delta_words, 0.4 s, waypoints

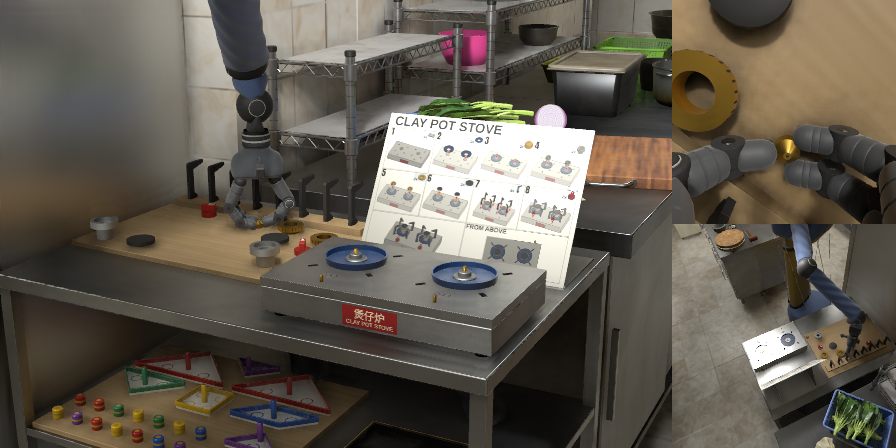R -176 656 2135, 0 100 0, -100 0 -10, 8, tips 0 -17 158, 15 16 160, -15 11 159. Base. Camera 1450, -1 29 96, 100 2 0

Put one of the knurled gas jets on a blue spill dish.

R right 3 up 21 near 7 ccw 1 close 8t500503499i500495498m500498499 B500500500
